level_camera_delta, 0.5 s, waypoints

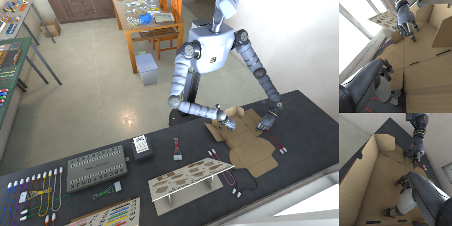R 455 995 614, 2 100 0, 100 -2 9, 54, tips 17 -4 124, 15 87 126, 6 44 68, -10 41 61, -22 40 55. L 694 998 613, -17 97 -16, 71 23 67, 32, tips 14 -14 108, 16 -78 107, 6 -44 74, -10 -40 66, -21 -39 60. Base. Camera 1012, 2 80 60, 100 -2 0

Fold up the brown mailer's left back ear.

R495522500501499503485t498510501i501501501m500500500r500500500l500500500 L480461486482499520492t504493496m500500500r500500500l500500500 B500500500
